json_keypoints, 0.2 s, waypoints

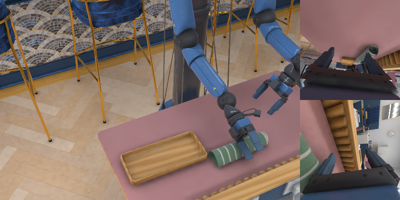R 712 -151 87, 94 3 -35, 35 1 94, 93. L 513 24 91, 2 -64 -77, 100 3 0, 94. Base. Camera 1365 -815 1201, -67 26 -70, 37 93 -1
{"right": {"points": [599.8, -154.2, 128.8, 692.9, -151.5, 34.5, 731.8, -150.0, 140.2]}, "left": {"points": [510.5, 100.3, 183.5, 570.0, 25.3, 91.5, 456.4, 21.8, 91.0]}, "base": [0.0, 0.0, 0.000]}

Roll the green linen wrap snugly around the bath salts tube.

{"right": {"points": [592.3, -156.0, 137.6, 685.0, -153.3, 42.6, 724.5, -151.9, 149.3]}, "base": [0.1, 0.1, 0.000]}
